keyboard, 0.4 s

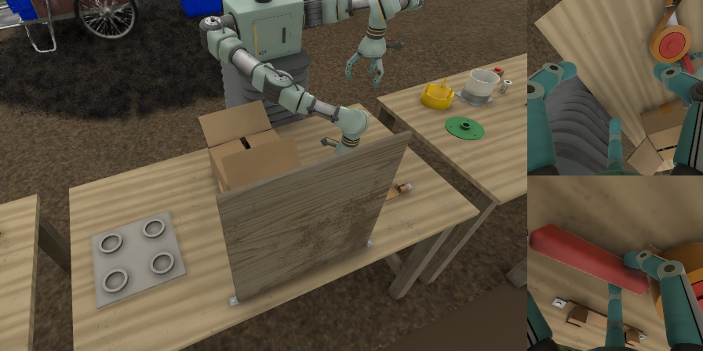R 280 890 836, 0 100 0, 85 0 53, 79, tips 0 -101 134, 18 10 147, -18 10 147. L 363 633 1081, -1 100 0, 42 0 -91, 99, tips 0 57 147, 50 -29 147, -51 -29 146. Base. Camera 921, -2 73 68, 100 2 0

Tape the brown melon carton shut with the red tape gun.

R> x35 thumb 0 40 14 index -7 -4 -4 middle 7 -4 -4
